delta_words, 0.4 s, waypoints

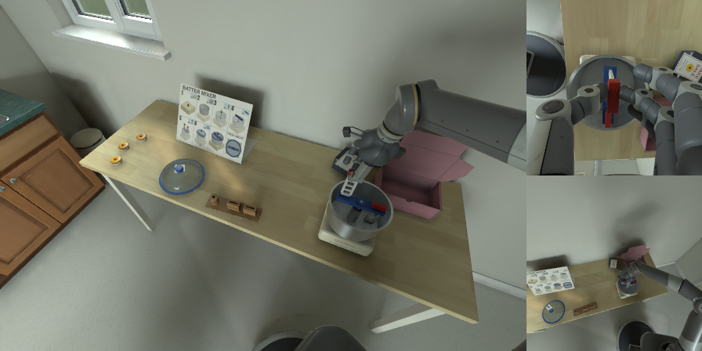R 288 567 477, -14 98 14, 40 -7 91, 10, tips 0 -19 176, 30 33 178, 0 14 175, -30 32 178. Base. Head 48 51. Camera 908, 0 78 63, 100 0 0

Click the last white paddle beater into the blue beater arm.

R right 1 down 60 tipaway 0 close 10t500520492i500500500m500478490r500500500
